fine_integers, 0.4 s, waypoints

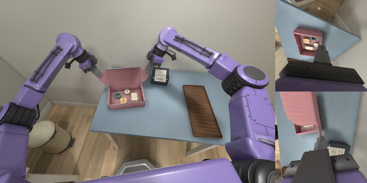R 612 -141 174, 1 36 -93, 100 -1 0, 2. L 617 143 174, 0 -36 -93, 100 -2 1, 2. Base. Head -8 53. Camera 124 -10 634, 60 -8 -80, -14 -99 0
61161,-14111,17396,-20351,-20150,-3803,195,61662,14265,17415,20443,19998,-3685,204,0,0,0,-1388,9258

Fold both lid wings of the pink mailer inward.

60514,-13932,17373,-21671,-19004,-4305,27,60986,14148,17294,19128,20945,-3286,31,-6,0,-2,-1386,9257
